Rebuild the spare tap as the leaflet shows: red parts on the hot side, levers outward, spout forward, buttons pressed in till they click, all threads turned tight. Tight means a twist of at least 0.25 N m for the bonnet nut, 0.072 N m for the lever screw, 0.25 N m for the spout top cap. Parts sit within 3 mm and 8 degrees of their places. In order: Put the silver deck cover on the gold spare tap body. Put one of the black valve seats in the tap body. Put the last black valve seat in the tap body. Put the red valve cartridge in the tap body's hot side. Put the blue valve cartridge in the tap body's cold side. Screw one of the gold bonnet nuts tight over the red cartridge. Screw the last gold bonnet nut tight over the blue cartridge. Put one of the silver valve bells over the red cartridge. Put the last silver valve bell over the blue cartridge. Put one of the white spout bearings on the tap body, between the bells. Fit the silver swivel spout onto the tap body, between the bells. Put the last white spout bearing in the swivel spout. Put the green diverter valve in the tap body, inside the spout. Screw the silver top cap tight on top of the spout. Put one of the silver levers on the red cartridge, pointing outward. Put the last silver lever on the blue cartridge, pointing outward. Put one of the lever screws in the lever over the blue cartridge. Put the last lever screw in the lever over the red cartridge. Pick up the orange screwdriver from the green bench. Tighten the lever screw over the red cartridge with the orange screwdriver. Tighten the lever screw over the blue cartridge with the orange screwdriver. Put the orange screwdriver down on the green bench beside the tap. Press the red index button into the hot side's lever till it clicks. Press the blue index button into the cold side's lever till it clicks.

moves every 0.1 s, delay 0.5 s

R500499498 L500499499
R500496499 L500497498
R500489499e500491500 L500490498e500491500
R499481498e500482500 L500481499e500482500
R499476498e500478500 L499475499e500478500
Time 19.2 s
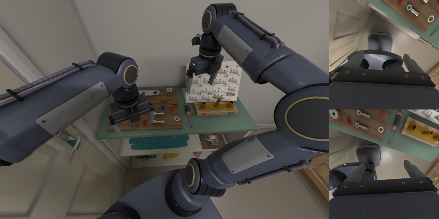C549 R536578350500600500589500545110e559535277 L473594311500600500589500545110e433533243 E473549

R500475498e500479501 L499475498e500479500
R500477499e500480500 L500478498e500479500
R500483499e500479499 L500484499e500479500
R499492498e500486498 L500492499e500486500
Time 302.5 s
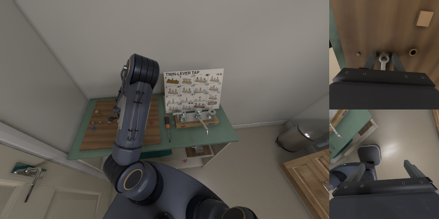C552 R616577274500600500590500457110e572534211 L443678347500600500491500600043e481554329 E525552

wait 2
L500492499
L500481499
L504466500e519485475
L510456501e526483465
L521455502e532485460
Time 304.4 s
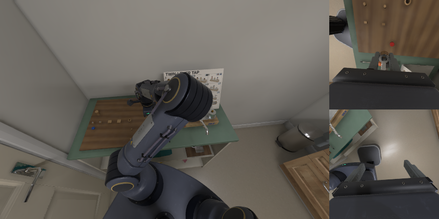C552 R616577274500600500590500457110e572534211 L479649353499600500491500600026e512549295 E525552

L554495508
L552496508e515517499
L553496509e515519502
L554496509e513519506
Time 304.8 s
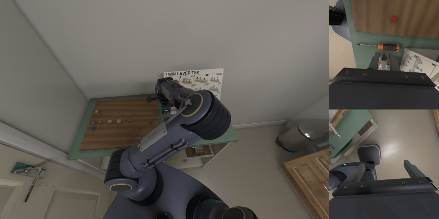C552 R616577274500600500590500457110e572534211 L503648357499600500491500600026e521556288 E525552

L553495509e510518509
L554495509500500499500e509518513
L554496509e508520517
L553497509e507522520
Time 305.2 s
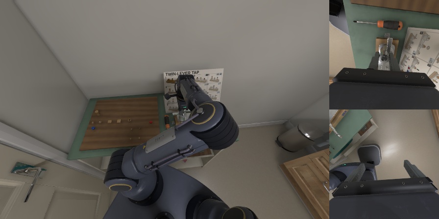C552 R616577274500600500590500457110e572534211 L526646360499600500490500600026e528562286 E525552

L551501509e506525524
L548507509
L538514507
L524518504
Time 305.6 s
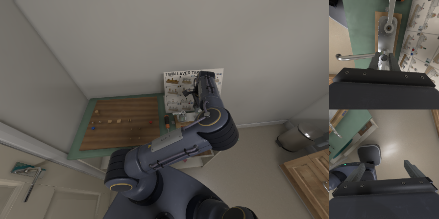C552 R616577274500600500590500457110e572534211 L547644364499600500490500600026e533570289 E525552

L509517502
L501511501
L499505500
hold
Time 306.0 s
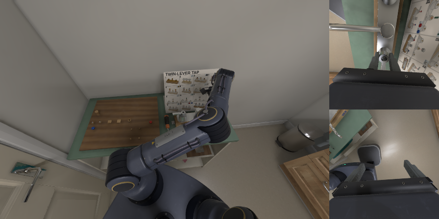C552 R616577274500600500590500457110e572534211 L572645368499600500490500600026e535581299 E525552

hold
L498499500
hold
hold
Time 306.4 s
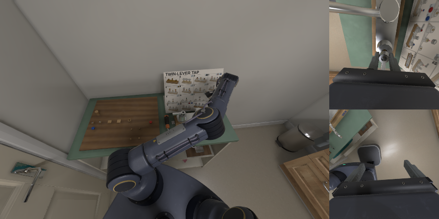C552 R616577274500600500590500457110e571534211 L579652369500600500490500600026e536587303 E525552

hold
hold
L498499500
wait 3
L500501498505499505500
L501503497508499510500
L501503497506500508500
L499503499
